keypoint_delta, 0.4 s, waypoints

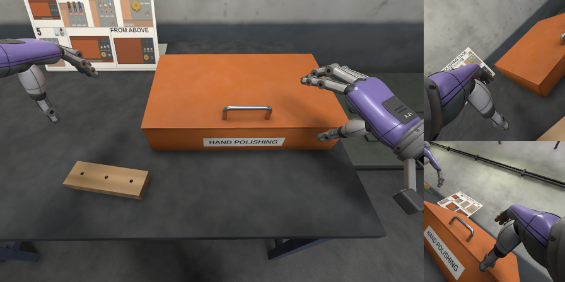R 200 269 272, -36 69 62, -35 -72 60, 96, tips 15 -12 123, 21 105 124, 4 106 125, -13 107 122. L -271 258 303, 6 99 16, -33 17 -93, 96, tips 15 12 123, 22 -105 124, 4 -106 125, -12 -107 122. Base. Head 0 54. Camera 439, 0 81 59, 100 0 0

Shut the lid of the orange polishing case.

R500500500t500500500i500500500m500500500r500499500 L500500500t500500500i500500500m500500499r500500500 B450500500 E500500
